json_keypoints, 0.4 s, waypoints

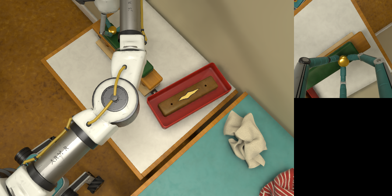R 677 13 149, 0 0 -100, 96 28 0, 23, tips 0 -17 198, 17 9 199, -15 9 199. Camera 314 -411 1018, 27 18 -94, 64 -76 3
{"arm": {"points": [676.7, 13.3, 268.6, 655.8, 6.9, 148.6, 697.2, 18.8, 148.5], "thumb": [0.0, -16.9, 198.3], "index": [16.6, 9.3, 198.7], "middle": [-15.1, 9.5, 198.6]}}

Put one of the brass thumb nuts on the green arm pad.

{"arm": {"points": [675.2, 12.3, 258.3, 662.0, 8.9, 138.2, 689.3, 16.8, 138.3], "thumb": [0.0, -5.3, 194.6], "index": [-1.4, 0.3, 191.7], "middle": [0.3, 1.4, 193.0]}}
